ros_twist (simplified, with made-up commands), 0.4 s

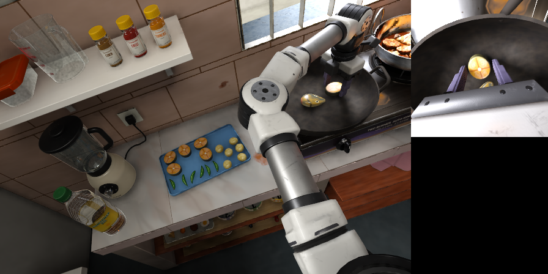R 773 -325 786, -1 1 -100, -98 -19 1, 57. Base. Camera 288 102 1382, 62 3 -78, -25 -94 -24

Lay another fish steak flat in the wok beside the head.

twist: {linear: {x: -0.007, y: 0.055, z: 0.106}, angular: {x: 0.00, y: 0.00, z: -0.13}}
gripper: {position: 0.062}
cmd_vel: {linear: {x: 0.000, y: 0.000}, angular: {z: 0.000}}
